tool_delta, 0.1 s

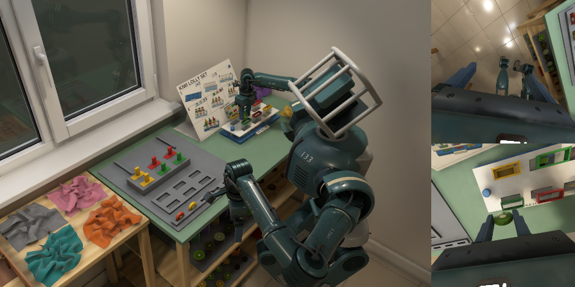R 147 996 1558, 0 100 -1, 68 1 73, 40. L 66 887 778, 0 100 0, -7 0 100, 110. Base. Camera 1136, 0 60 80, 100 0 0

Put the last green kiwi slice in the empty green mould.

R507521506499500500499 L500500500 B500500500
